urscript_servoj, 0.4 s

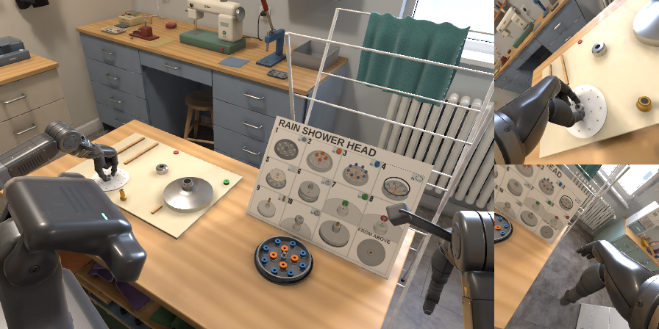R joints 109 49 -58 87 -101 97 -158, 556 -275 255, 0 0 -100, 97 24 0, 96, tips 15 -12 123, 21 106 124, 4 106 125, -13 107 122, -28 104 102. L joints 114 105 -97 95 80 -61 11, 386 638 28, 0 0 -100, -94 -34 0, 6, tips 15 -32 125, 15 -62 126, 6 -44 74, -10 -40 66, -21 -39 60. Torso joints 192. Base. Camera 61 -323 748, 57 58 -58, 73 -68 3
servoj([1.8955, 0.8501, -1.0043, 1.5266, -1.7593, 1.6845, -2.7528]) # right
rq_move(0) # right
set_thumb([0.015, -0.012, 0.123]) # right
set_index([0.021, 0.106, 0.124]) # right
set_middle([0.004, 0.106, 0.125]) # right
set_ring([-0.013, 0.107, 0.122]) # right
set_little([-0.028, 0.104, 0.102]) # right
servoj([1.9831, 1.8323, -1.6962, 1.6595, 1.3955, -1.0718, 0.1949]) # left
rq_move(239) # left
set_thumb([0.015, -0.032, 0.125]) # left
set_index([0.015, -0.062, 0.126]) # left
set_middle([0.006, -0.044, 0.074]) # left
set_ring([-0.010, -0.040, 0.066]) # left
set_little([-0.021, -0.039, 0.060]) # left
set_torso([0.192])
set_base([0.000, 0.000, 0.0000])

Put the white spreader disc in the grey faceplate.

servoj([1.8964, 0.8501, -1.0038, 1.5265, -1.7590, 1.6852, -2.7529]) # right
servoj([2.0313, 1.8334, -1.6830, 1.6556, 1.4064, -1.1242, 0.1718]) # left
rq_move(255) # left
set_thumb([0.016, -0.043, 0.121]) # left
set_index([0.018, -0.051, 0.122]) # left
set_middle([0.006, -0.044, 0.070]) # left
set_ring([-0.010, -0.040, 0.061]) # left
set_little([-0.020, -0.039, 0.055]) # left
set_base([0.000, 0.000, -0.0001])
